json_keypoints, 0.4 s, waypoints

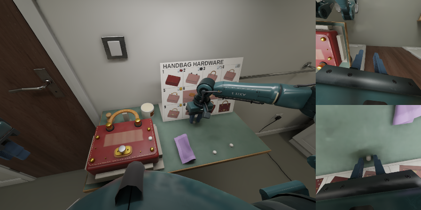R 444 -273 22, -1 -1 -100, -1 100 -1, 29. L 306 350 173, 0 1 -100, 16 99 1, 30. Base. Head -10 43. Camera 111 -15 481, 72 -13 -68, -18 -98 0
{"right": {"points": [444.4, -271.8, 142.1, 444.0, -297.0, 22.2, 443.5, -248.2, 21.9]}, "left": {"points": [306.0, 348.9, 292.8, 310.5, 374.6, 173.0, 302.4, 325.2, 172.5]}, "base": [0.0, 0.0, 0.000], "head": [-0.176, 0.751]}

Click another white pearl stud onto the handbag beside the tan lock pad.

{"right": {"points": [444.5, -271.7, 133.6, 444.2, -296.7, 13.7, 443.8, -247.9, 13.5]}, "left": {"points": [306.0, 348.8, 292.6, 310.4, 374.5, 172.8, 302.3, 325.1, 172.4]}, "base": [-0.1, -0.1, 0.000]}
